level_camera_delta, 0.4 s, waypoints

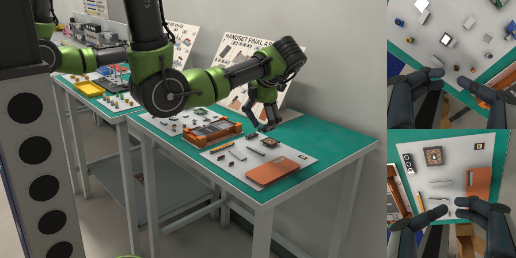R 184 430 903, 0 100 0, 60 0 -80, 10, tips 0 -14 129, 12 13 131, -12 13 131. L -87 481 1137, -3 100 1, 95 4 -30, 20, tips 0 18 128, 12 -19 130, -12 -19 130. Base. Camera 527, -1 43 90, 100 2 0

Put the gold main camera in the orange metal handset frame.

R500500500500500500499t500500500i500499500m500499500 L507528488499482496488t500495500i500506500m500506500 B500500500
